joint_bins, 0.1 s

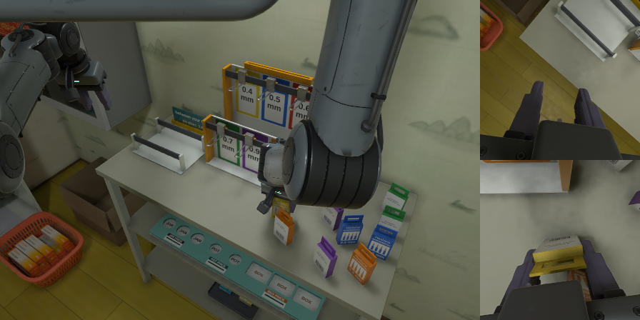R joints -24 -7 -5 78 18 -38 8, 260 -207 68, 26 -10 -96, -36 -93 0, 51. L joints -22 -4 11 121 -23 -78 12, 366 271 322, 34 0 -94, 0 -100 0, 40. Torso joints 738. Base. Camera -356 -109 753, 76 2 -65, 2 -100 -1

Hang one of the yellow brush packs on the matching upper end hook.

124 129 130 140 126 120 127 134 128 128 128 128 128 128 128 109 128 128 128 128
